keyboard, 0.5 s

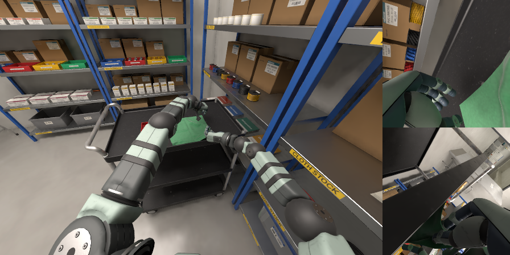R 95 456 529, -18 16 97, -97 11 -20, 0, tips 12 33 106, 19 42 106, 5 41 107, -11 38 102. L 66 463 709, -11 91 41, -83 15 -54, 26, tips 9 -20 102, 22 -59 108, 2 -57 105, -10 -57 102. Head 32 39. Camera 1359, 0 63 77, 100 0 0

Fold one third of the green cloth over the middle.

L> f13 s5 k4 q2 z4 thumb 2 0 1 index -4 2 -1 middle 0 -1 0 ring -1 -2 0
